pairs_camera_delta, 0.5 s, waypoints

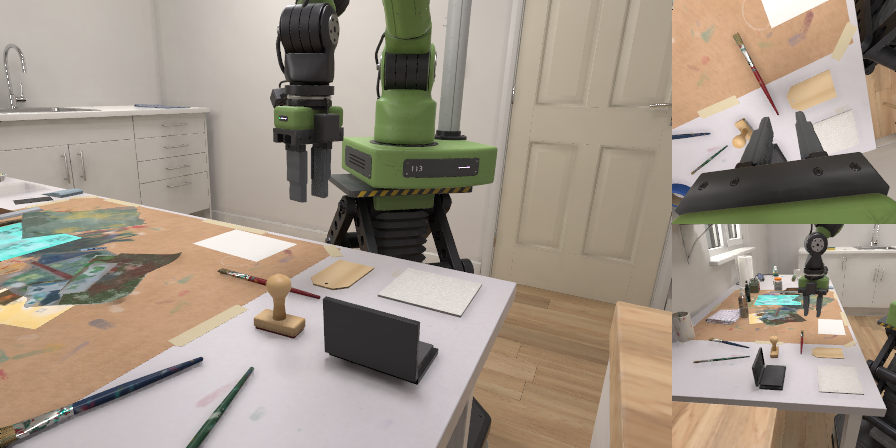R -40 -50 683, -2 96 29, 69 -19 69, 33. Camera 1060, 2 -96 -28

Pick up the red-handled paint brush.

position x=-86 y=+62 z=+29 rotation rx=-0.1 ry=-12.6 rz=-3.8
